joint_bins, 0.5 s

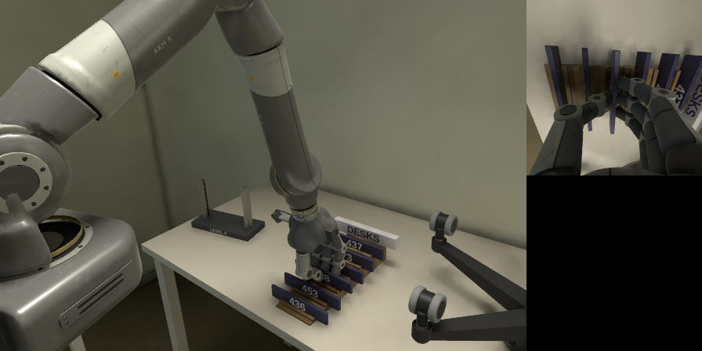R joints 23 53 2 112 -6 1 0, 574 -193 62, 25 -7 -97, 93 -27 26, 1, tips 0 -13 175, 30 11 177, 0 11 178, -30 11 177. Torso joints 907. Base. Camera -210 -495 652, 81 45 -38, 45 -89 -8

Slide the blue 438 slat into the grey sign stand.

129 91 133 137 119 165 117 0 128 128 128 128 128 128 128 128 128 128 128 128 128 128 128 128
